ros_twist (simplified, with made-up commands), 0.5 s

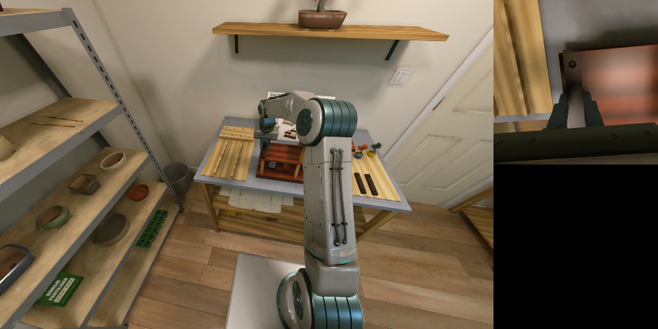R 653 169 172, 9 0 -100, -1 -100 0, 21. Base. Camera 2 162 722, 68 10 -73, 15 -99 0

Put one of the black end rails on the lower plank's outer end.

twist: {linear: {x: 0.006, y: -0.004, z: -0.028}, angular: {x: 0.00, y: 0.00, z: -0.02}}
gripper: {position: 0.000}
cmd_vel: {linear: {x: 0.000, y: 0.000}, angular: {z: 0.000}}
